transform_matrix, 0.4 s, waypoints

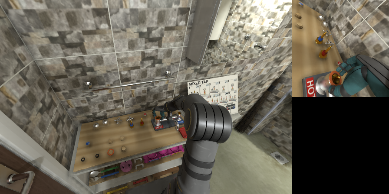R 486 -76 92, 4 2 -100, 82 58 4, 35, tips 13 15 104, 20 63 106, 5 62 105. Camera 22 135 668, 75 -21 -63, -27 -96 0
matrix: -0.577 0.816 0.037 0.486 0.817 0.577 0.023 -0.076 -0.002 0.043 -0.999 0.092; gripper: 0.035; thumb: 0.013 0.015 0.104; index: 0.020 0.063 0.106; middle: 0.005 0.062 0.105

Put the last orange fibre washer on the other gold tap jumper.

matrix: -0.595 0.803 0.037 0.483 0.804 0.594 0.024 -0.069 -0.003 0.044 -0.999 0.106; gripper: 0.044; thumb: 0.013 0.011 0.104; index: 0.020 0.068 0.106; middle: 0.005 0.068 0.105
